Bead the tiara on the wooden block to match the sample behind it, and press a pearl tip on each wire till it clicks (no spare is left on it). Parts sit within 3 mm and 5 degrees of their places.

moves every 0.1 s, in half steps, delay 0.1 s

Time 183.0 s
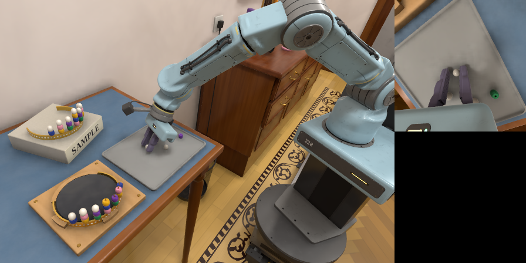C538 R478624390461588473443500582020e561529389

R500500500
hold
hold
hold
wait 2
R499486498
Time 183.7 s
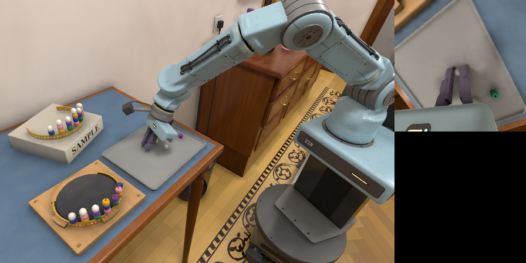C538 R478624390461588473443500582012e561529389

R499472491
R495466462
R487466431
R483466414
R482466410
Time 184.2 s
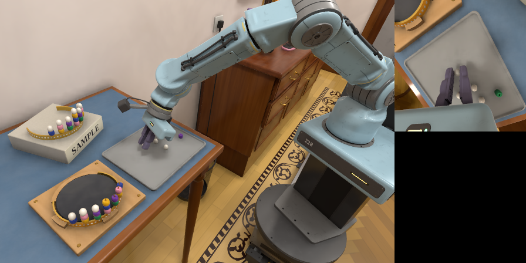C538 R476616380462588473443500582012e564527382

R482466407
R483468408
R485468410
R482466410
R482466407
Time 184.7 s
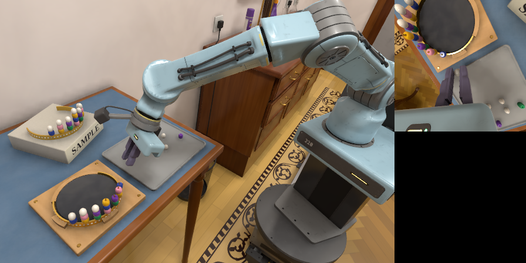C538 R471607355462588473443500582012e567534371

R484468413
R487474423
R488484442
R492498464
R497508485
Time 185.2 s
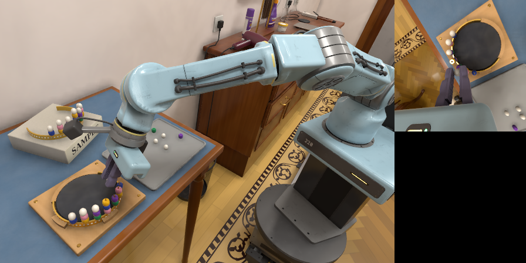C538 R467600335462588473443500582012e566543367

R499508496
hold
hold
hold
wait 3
R497508492500498500500
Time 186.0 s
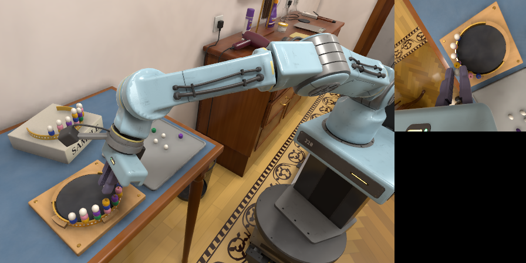C538 R467602334461588473443500582012e565544367

R495516486
R495520489
R496516495
R498514501
R500514500
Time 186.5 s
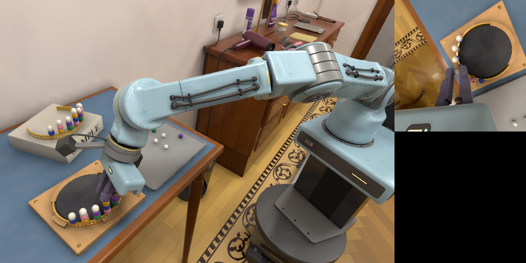C538 R466606332462588473442500581012e564548367

R500518500
R500526500
R500532500
R500536500
hold
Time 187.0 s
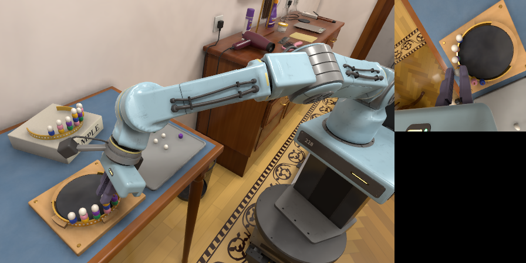C538 R466608332461588472442500581012e564549366

R500530500
hold
hold
R500516500
R498508501
R498504501
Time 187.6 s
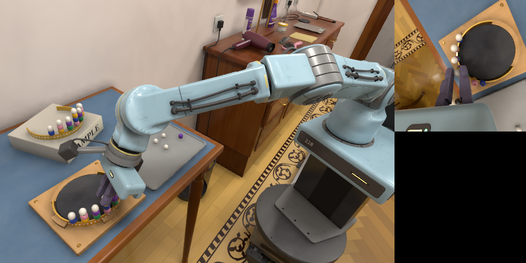C538 R466608332461588472442500581012e564549366

R500502500502500499510
R500502500500500500508
hold
hold
hold
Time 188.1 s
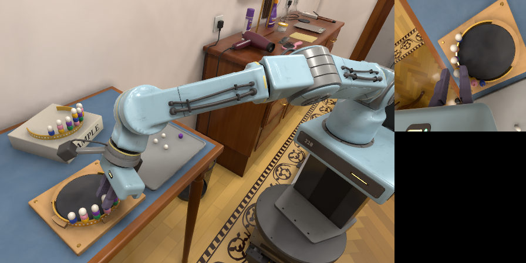C538 R466608332462588473442500581020e564549366

R498500504
R497498507
R500486507
R505476514500498500500
R518486542502494499500
R529504571502492499500
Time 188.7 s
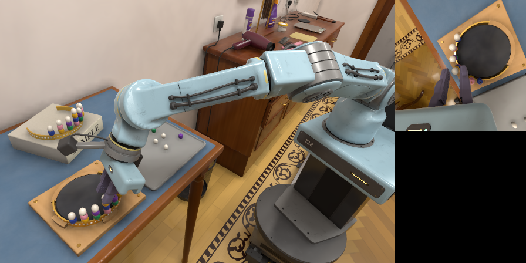C538 R467605335462588472441500581020e565544367

R537516586502490499500
R542518593502488499500
R542518596500488497500
R542516596502488496500e500446552
R543518597503488498500e498452556
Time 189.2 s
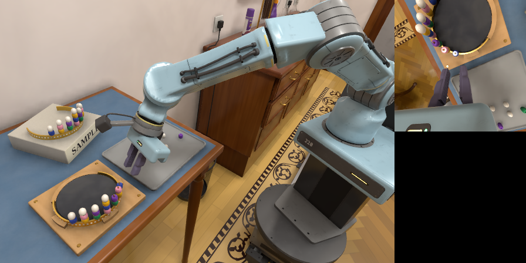C538 R477609359466589470433500574020e568526376

R542518596502488499500e499460553
R543518597500488497500
R541518598502488496500
R537516586503490498500
R530514569502492499500
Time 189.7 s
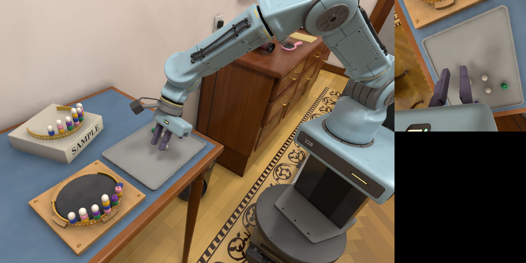C538 R489614385471590468425500567020e567518391

R521510549502494499500
R511504529
R505502511
hold
R500502500
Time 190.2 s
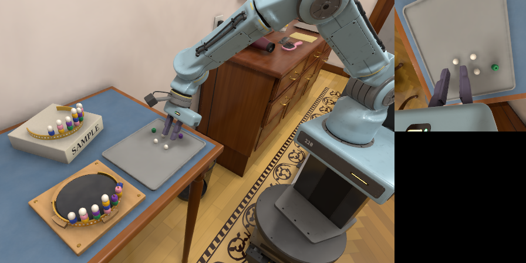C538 R493616395472590468423499564020e567516395

R500500500500498500500
R500500500
hold
hold
R497514492499502498500
R493526487
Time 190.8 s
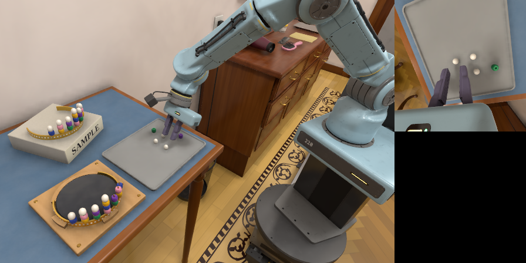C538 R493616394473590467423500563020e566517395

R492530486
R493528487
R496522491
R498514494
R499508498
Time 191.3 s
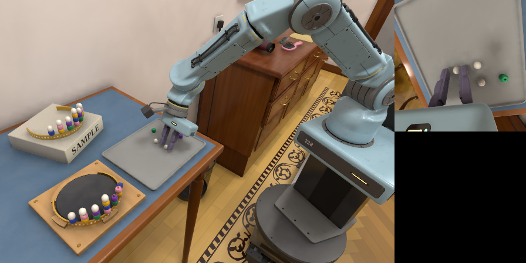C538 R491623391473591467423500564020e563522393

R499504498
hold
R500498500500502500487
hold
hold
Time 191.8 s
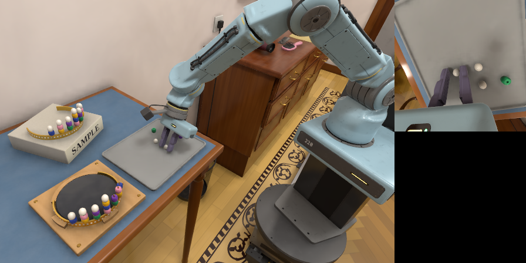C538 R491624391473591467424500564017e563522393

hold
hold
hold
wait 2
R499486496
R496470488
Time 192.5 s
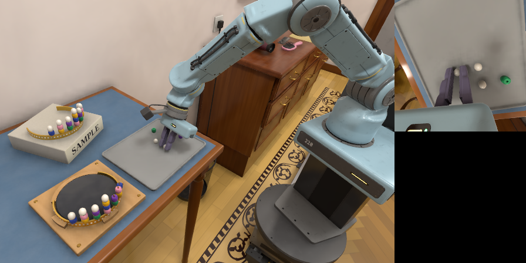C538 R491624391473591467424500565012e564521393

R482464461
R468466432
R461468412
R459466409
R459466412
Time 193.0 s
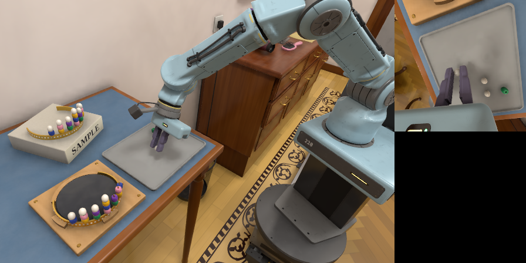C538 R484614375473591468424501564012e566524384

R459466409
R458466407
R460468410
R467474423
R471482439
